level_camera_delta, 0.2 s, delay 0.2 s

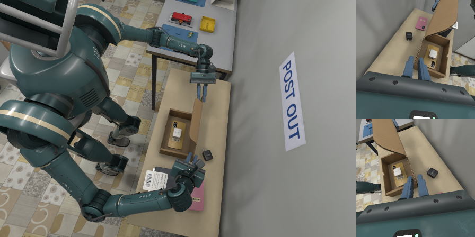R 151 701 178, 33 60 73, 92 -4 -39, 13. L 202 701 450, 4 60 -80, -100 4 -2, 13. Base. Camera 862, 12 89 44, 99 -13 0

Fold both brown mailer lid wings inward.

R496499503496534503500 L495500499505467502499 B500500500
